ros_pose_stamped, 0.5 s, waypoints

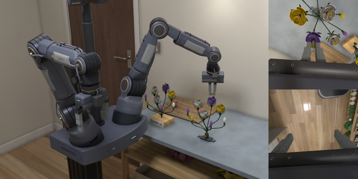R 359 -337 415, 0 0 -100, 0 100 0, 110. L 369 492 265, -7 12 -99, -86 -50 0, 11. Base. Camera 1239 -1062 973, -63 68 -36, 74 67 -4
right_pose: {position: {x: 0.3586, y: -0.3374, z: 0.4154}, orientation: {x: -0.001, y: -1.000, z: -0.001, w: 0.001}}
right_gripper: {position: 0.1100}
left_pose: {position: {x: 0.3688, y: 0.4917, z: 0.2655}, orientation: {x: -0.865, y: 0.496, z: 0.060, w: 0.036}}
left_gripper: {position: 0.0105}
base: {forward: 0.0000, left: 0.0000, turn_left: 0.000}

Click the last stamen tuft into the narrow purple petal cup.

right_pose: {position: {x: 0.3586, y: -0.3367, z: 0.4156}, orientation: {x: -0.001, y: -1.000, z: -0.001, w: 0.000}}
left_pose: {position: {x: 0.3691, y: 0.4916, z: 0.2492}, orientation: {x: -0.865, y: 0.497, z: 0.059, w: 0.035}}
left_gripper: {position: 0.0077}
base: {forward: 0.0001, left: -0.0001, turn_left: 0.000}
